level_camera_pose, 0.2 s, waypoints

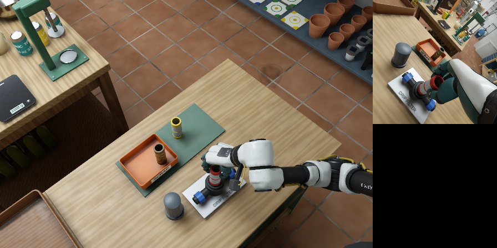R 41 999 452, -5 100 -1, -87 -3 50, 29, tips 16 25 124, 22 69 126, 4 70 125, -13 63 122, -28 66 109. Base. Camera 2012, -4 84 53, 100 5 0
R510750363495600499413497550029t500500500i500500500m500500500r500500500l500500500 B500500500

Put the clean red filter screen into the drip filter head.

R510751363495600499413497550015t503524493i499482495m501492497l500501500
